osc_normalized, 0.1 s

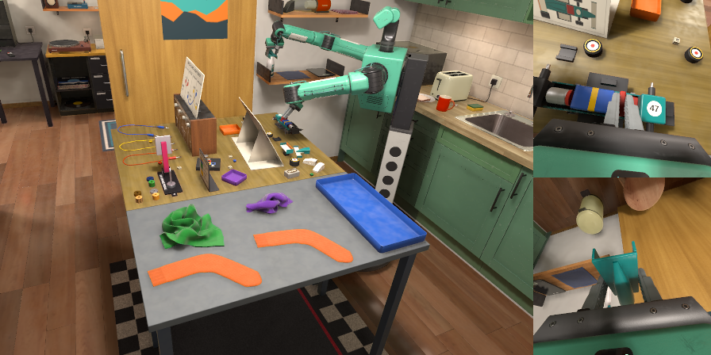R 781 -193 375, 33 -41 -85, 79 62 0, 49. L 567 79 82, 46 46 -76, 71 -71 0, 9. Base. Camera -93 2200 954, 29 -81 -51, -93 -37 6

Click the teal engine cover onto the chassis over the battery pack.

[0.000, 0.000, 0.000, 0.000, 0.000, 0.000, 0.30, 0.003, 0.005, -0.001, 0.000, 0.000, 0.000, 0.87, 0.000, 0.000, 0.000]
